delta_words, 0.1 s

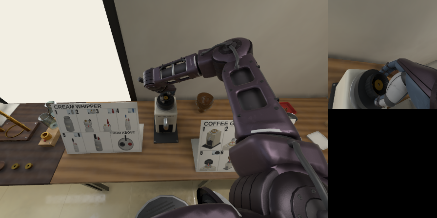R 9 492 473, -1 100 0, 64 0 77, 48, tips 2 9 104, 22 69 105, 7 70 105, -8 36 47, -18 35 43. Base. Head -22 51. Camera 759, 0 78 62, 100 0 0

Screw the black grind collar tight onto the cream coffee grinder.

R left 2 up 1 cw 10 close 16t522541487i496481496m498478494r500500500l500500500 B500500500
